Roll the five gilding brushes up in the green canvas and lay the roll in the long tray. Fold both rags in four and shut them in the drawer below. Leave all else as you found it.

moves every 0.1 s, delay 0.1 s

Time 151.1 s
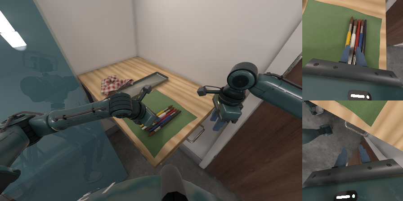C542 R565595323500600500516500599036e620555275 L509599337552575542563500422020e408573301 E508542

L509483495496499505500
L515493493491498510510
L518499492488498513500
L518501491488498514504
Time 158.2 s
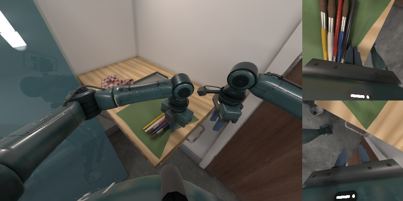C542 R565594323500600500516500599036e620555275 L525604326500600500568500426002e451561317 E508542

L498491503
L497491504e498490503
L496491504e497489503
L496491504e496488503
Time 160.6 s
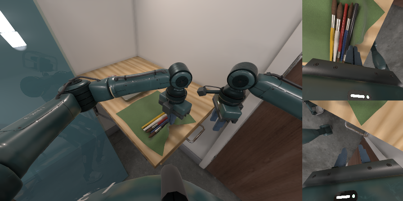C542 R565595323500600500516500599036e620555275 L523598328500600500567500426002e450555319 E508542

L507512492
L505511494
L503508497
L501506499
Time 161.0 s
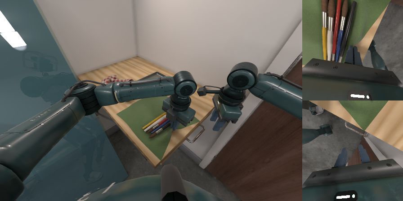C542 R565595323500600500516500599036e620555275 L526603324499600500568501426002e452558318 E508542

L500504500
hold
hold
L500500500499500500524
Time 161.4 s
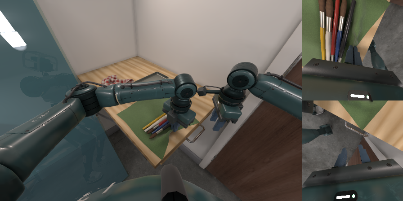C542 R565595323500600500516500599036e620555275 L526604324499600500568501426002e452558318 E508542

hold
hold
hold
hold
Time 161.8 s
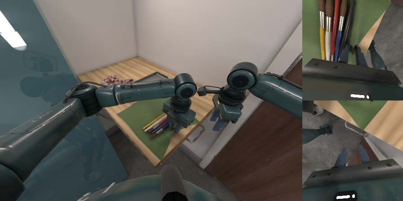C542 R565595323500600500516500599036e620555275 L526604324499600499568500426026e452559318 E508542

hold
hold
hold
R493495503500499500500 L499496500
R486491507500497500500e491494513 L499491499501500499503
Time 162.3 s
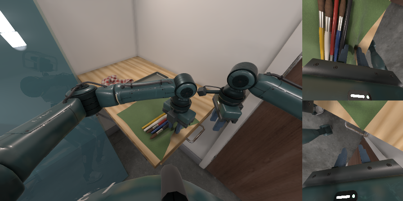C542 R564594323500600500516500599036e619555275 L526604324499600499568500426026e452558318 E508542

R484492509500492500500e489493515 L498485498
R486497508500486500500e490494513 L497482498
R488500508500482500500e490499511 L497482496
R489500509500481500500e490499510 L495484494500500500503e495485504
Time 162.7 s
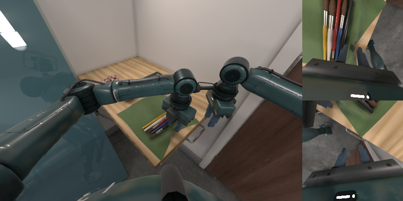C542 R558592326500600500501500600036e615553281 L525598323500600500568500426029e451555319 E508542

R488500509500481500500 L492490491
R488500509500481500500 L488495487
R488500509500482500500 L487497485e488495501
R488500509500482501500 L487497485e486488502
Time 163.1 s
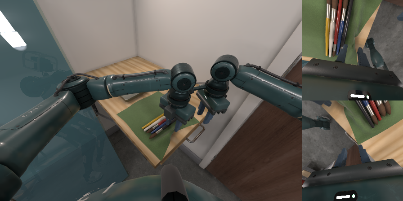C542 R554592329501600500477500597036e611553284 L522594320500600501567500426032e448553320 E508542

R489500509500482501500 L487498485e488491501
R488500509500481500500 L487498484500500500504e488498500
R488500509500481500500 L487498484e488499500
R489500508500482500500 L487498485e489498500
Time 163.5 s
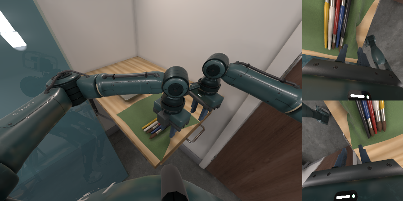C542 R549592333500600500452500588036e607552288 L517593313501600501567500426032e443550320 E508542

R491500507500486500500 L490498488e493501499
R493500505500490500500 L492498491e495501499
R496500503500494500500 L496499495
hold
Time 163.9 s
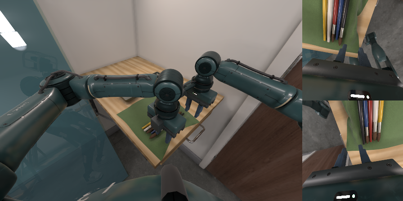C542 R545592336500600500433500575036e603552292 L512592308501600501568500426036e439550320 E508542

hold
hold
R501503499500504500500 L500503499500497500500
R501507499500508500496 L499507498500493500497
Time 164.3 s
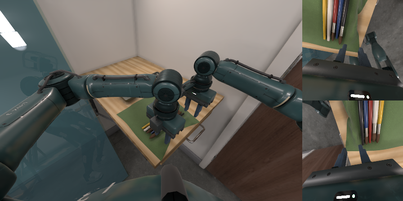C542 R545592336500600500434500575036e603552291 L512592307501600501569500427036e439550320 E508542

R501511500501513500500 L499511497499489500500
R502514500501516500500 L498514496499486500500
R502515500500518500500 L498516495500484501500
R502516500500517500500 L498516496500484501500
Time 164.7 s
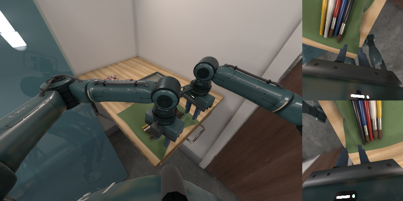C542 R545597336500600500449500586032e603554291 L511597306500600500579500439033e438552319 E508542

R501518500500511500500 L499517497500489500500
R500519499500505500497 L499518499500495500497
R500513500500501500497 L500511500
L500504500
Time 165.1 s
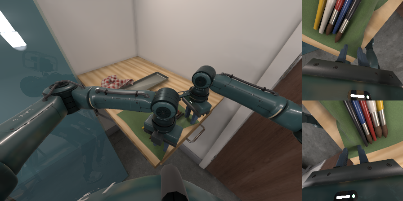C542 R546605336500600500461500592029e603558289 L511604305500600500587500450030e438557318 E508542

hold
hold
L500500500
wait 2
R500501500 L500501500
R500502500 L500502500
R500503500 L500503500
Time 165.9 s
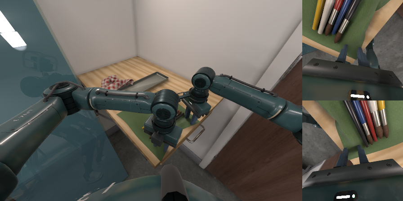C542 R546605336500600500461500592029e603559289 L511605305500600500587500450030e438557318 E508542

R500504500 L500503500
R500504500500500500494 L500503500500500500491
R500504500 L500503500
R500504500500500500492
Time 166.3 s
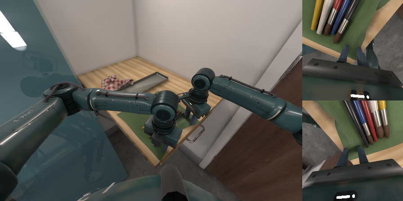C542 R546606337500600500461500592024e603559289 L511605305500600500587500450021e438558318 E508542

L500503500499500500503
R500504500500500500495 L500503500499500500496
hold
hold
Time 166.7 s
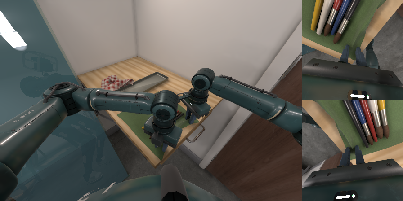C542 R546605337500600501461499592016e603559289 L511605305500600500587500450017e437558318 E508542

hold
R500503499499500500494 L499503500500500500492
hold
R500503500
